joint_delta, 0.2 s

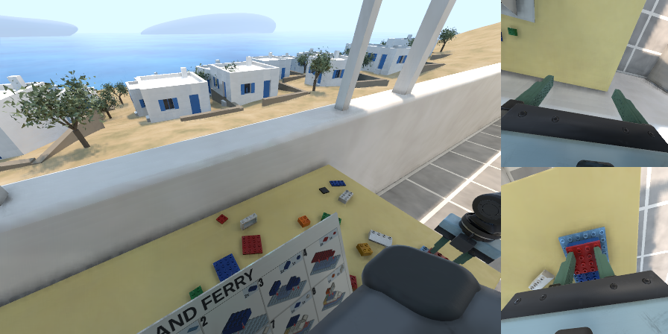R joints 120 126 -114 103 84 -68 -111, 149 -669 48, 0 0 -100, -100 1 0, 36. L joints 143 61 -84 99 106 -114 42, 463 369 398, 1 0 -100, 0 100 0, 110. Torso joints 381. Base. Head -31 37. Camera 198 -44 578, 69 -41 -60, -51 -86 0

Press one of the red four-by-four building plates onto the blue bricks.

R498519511543485485526500 L499502500501500501499500 T501 B500500500
